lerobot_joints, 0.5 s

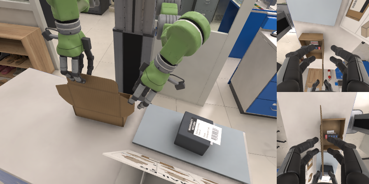R joints -21 17 74 21 121 147 -38, 559 -13 242, -2 0 -100, -100 1 2, 22, tips 18 -19 147, 18 20 147, -18 20 147, -18 -20 146. L joints 10 9 54 52 135 161 -70, 560 184 197, 0 -41 -91, 100 0 0, 42, tips 18 29 147, 18 -29 147, -18 -29 147, -18 29 146. Torso joints 813. Base. Camera 933 253 573, -72 -13 -68, -24 97 6
{"right_j1.pos": -20.9, "right_j2.pos": 16.8, "right_j3.pos": 73.8, "right_j4.pos": 21.1, "right_j5.pos": 121.2, "right_j6.pos": 147.0, "right_j7.pos": -37.6, "right_grip.pos": 18, "right_thumb_x.pos": 18.1, "right_thumb_y.pos": -18.7, "right_thumb_z.pos": 146.7, "right_index_x.pos": 18.4, "right_index_y.pos": 19.8, "right_index_z.pos": 146.8, "right_middle_x.pos": -18.4, "right_middle_y.pos": 19.8, "right_middle_z.pos": 146.6, "right_ring_x.pos": -18.4, "right_ring_y.pos": -19.7, "right_ring_z.pos": 146.4, "left_j1.pos": 10.5, "left_j2.pos": 9.4, "left_j3.pos": 54.2, "left_j4.pos": 51.8, "left_j5.pos": 135.0, "left_j6.pos": 161.3, "left_j7.pos": -70.1, "left_grip.pos": 33, "left_thumb_x.pos": 18.1, "left_thumb_y.pos": 28.7, "left_thumb_z.pos": 146.6, "left_index_x.pos": 18.4, "left_index_y.pos": -28.9, "left_index_z.pos": 146.9, "left_middle_x.pos": -18.4, "left_middle_y.pos": -29.0, "left_middle_z.pos": 146.6, "left_ring_x.pos": -18.4, "left_ring_y.pos": 28.7, "left_ring_z.pos": 146.5, "t1.pos": 812.5, "forward.pos": 0.0, "left.pos": 0.0, "turn_left.pos": 0.0}

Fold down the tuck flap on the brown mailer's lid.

{"right_j1.pos": -20.9, "right_j2.pos": 16.6, "right_j3.pos": 73.8, "right_j4.pos": 21.5, "right_j5.pos": 121.3, "right_j6.pos": 146.9, "right_j7.pos": -37.5, "right_grip.pos": 3, "right_thumb_x.pos": 18.1, "right_thumb_y.pos": -8.9, "right_thumb_z.pos": 146.7, "right_index_x.pos": 18.4, "right_index_y.pos": 10.3, "right_index_z.pos": 146.8, "right_middle_x.pos": -18.4, "right_middle_y.pos": 10.4, "right_middle_z.pos": 146.7, "right_ring_x.pos": -18.4, "right_ring_y.pos": -10.2, "right_ring_z.pos": 146.5, "left_j1.pos": 10.5, "left_j2.pos": 9.4, "left_j3.pos": 54.2, "left_j4.pos": 51.8, "left_j5.pos": 135.0, "left_j6.pos": 161.3, "left_j7.pos": -70.1, "left_grip.pos": 33, "left_thumb_x.pos": 18.1, "left_thumb_y.pos": 28.8, "left_thumb_z.pos": 146.5, "left_index_x.pos": 18.4, "left_index_y.pos": -29.0, "left_index_z.pos": 146.8, "left_middle_x.pos": -18.4, "left_middle_y.pos": -28.7, "left_middle_z.pos": 146.5, "left_ring_x.pos": -18.4, "left_ring_y.pos": 28.1, "left_ring_z.pos": 146.4, "t1.pos": 812.7, "forward.pos": 0.0, "left.pos": -0.1, "turn_left.pos": 0.0}
